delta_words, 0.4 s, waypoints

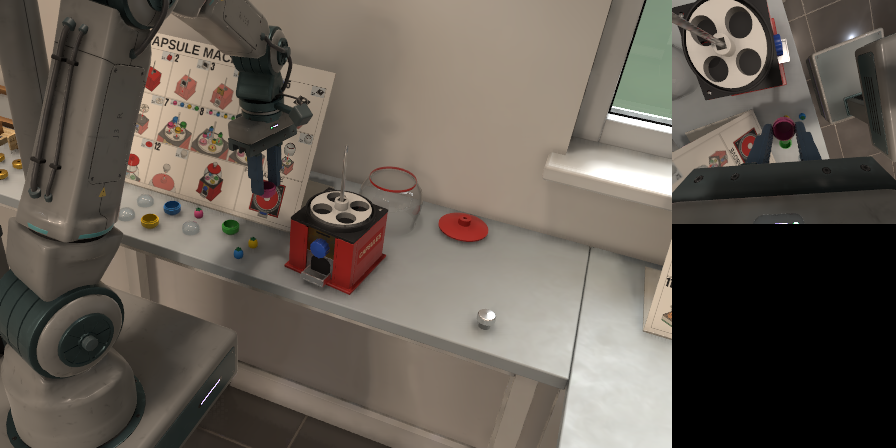R -75 573 961, 6 100 -4, -60 0 -80, 30. Base. Camera 718, 4 56 83, 100 -7 0

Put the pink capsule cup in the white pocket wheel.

R right 73 up 38 near 15 ccw 38 close 5 B500500500
